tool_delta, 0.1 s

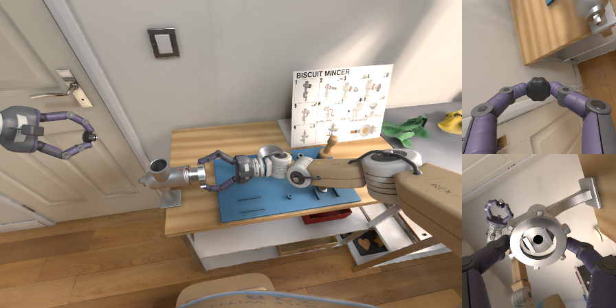R -78 457 320, -99 0 -15, 7 88 -48, 64, tips 0 -42 145, 0 39 146. L -369 328 344, 41 72 56, -8 64 -76, 23, tips 0 19 145, 0 -20 146. Base. Head -9 49. Camera 583, 0 75 66, 100 0 0

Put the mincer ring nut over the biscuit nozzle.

R499498511500500500485t500529493i500459487 L500500500500500500485t500476489i500535482 B500500500 E501500
